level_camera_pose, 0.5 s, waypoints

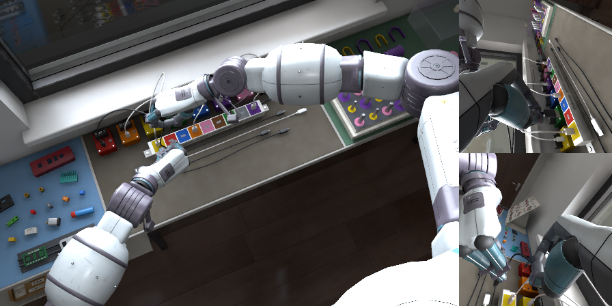R -185 1089 512, -40 91 -8, -90 -41 -15, 0, tips 24 49 134, 28 65 136, 9 56 79. L -179 1146 461, -25 66 70, -88 13 -45, 0, tips 22 -47 154, 25 -66 156, 9 -55 79. Base. Camera 1299, 0 93 37, 100 0 0
R454772378460591492410459485000t500500500i500500500m500500500 L455786365475566570412513455000t500500500i500500500m500500500 B500500500

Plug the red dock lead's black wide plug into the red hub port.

R451782397457589484416454469000t502511493i502490493m500498501 L454796383481566573408515463000t500489497i501511497
